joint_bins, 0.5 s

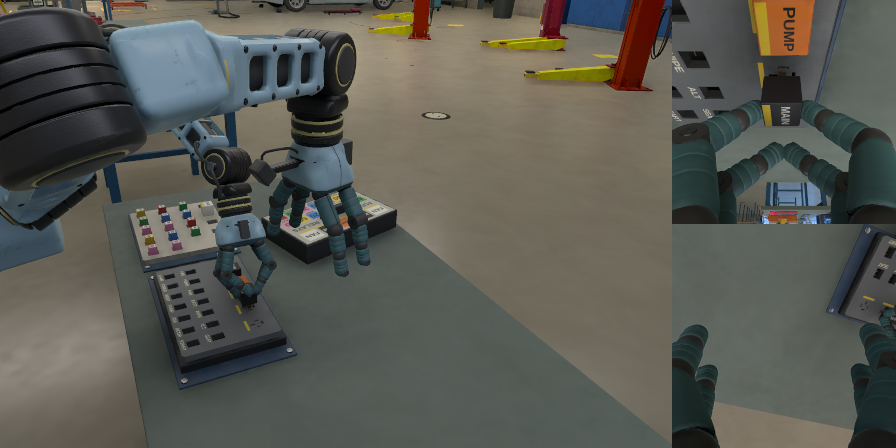R joints 26 121 -18 123 -61 84 110, 332 -397 273, 0 0 -100, 0 100 0, 112, tips 19 -66 131, 19 66 131, -19 66 131, -19 -66 131. L joints 102 -7 -123 83 -52 35 50, 372 -173 67, -14 -43 -89, 95 -31 0, 23, tips 19 18 131, 19 -21 131, -19 -7 127, -19 7 127. Torso joints 710. Base. Camera -56 -840 599, 61 64 -46, 73 -68 2

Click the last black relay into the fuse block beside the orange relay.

128 128 128 128 128 128 128 255 128 128 128 128 128 128 128 128 128 128 128 128 124 127 126 125 127 126 127 18 128 129 128 128 127 128 128 126 128 128 129 129 128 128 128 128
